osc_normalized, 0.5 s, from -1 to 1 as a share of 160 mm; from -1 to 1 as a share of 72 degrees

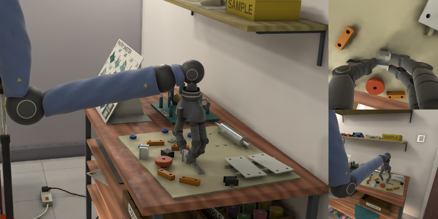R 384 -756 811, 0 0 -100, -48 -88 0, 23, tips 0 -24 177, 15 23 178, -15 20 178. Base. Camera -1152 -1304 1464, 88 37 -30, 39 -92 4

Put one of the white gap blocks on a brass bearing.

[0.011, 0.007, 0.089, 0.001, 0.001, -0.007, 0.90, 0.000, 0.000, 0.000, 0.000, -0.007, 0.000, 0.000, 0.000, 0.000, 0.000, 0.000, 0.000]
